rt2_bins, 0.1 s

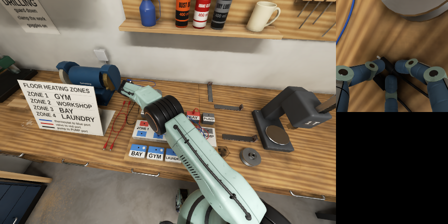R 605 496 17, 53 1 -85, -85 -2 -53, 17, tips 0 -20 147, 14 6 146, -13 6 146. Base. Camera 40 218 675, 57 7 -82, 13 -99 0

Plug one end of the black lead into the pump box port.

0 128 128 128 128 128 128 255 128 128 128 128 128 128 128 128 128 128 128 128
